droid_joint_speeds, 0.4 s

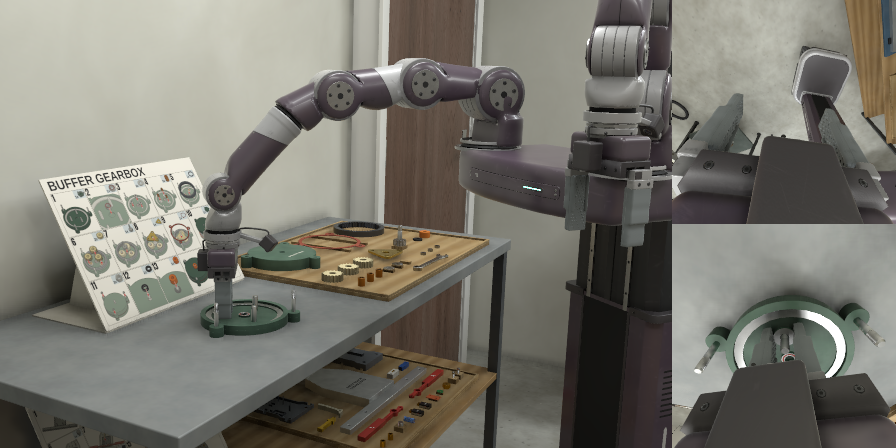R joints 8 83 2 52 0 43 12, 584 -264 23, 0 0 -100, -35 -94 0, 24. L joints 39 1 18 134 0 27 -39, 248 340 274, 0 0 -100, 0 -100 0, 94. Torso joints 862. Base. Camera 980 1118 483, -40 -89 -20, -91 41 1

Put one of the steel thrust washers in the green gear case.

[0.00, 0.01, 0.00, 0.00, -0.01, -0.01, 0.01, 0.63, 0.00, 0.00, 0.00, 0.00, 0.00, 0.00, 0.00, 0.00, 0.000, 0.000, 0.000, 0.000]
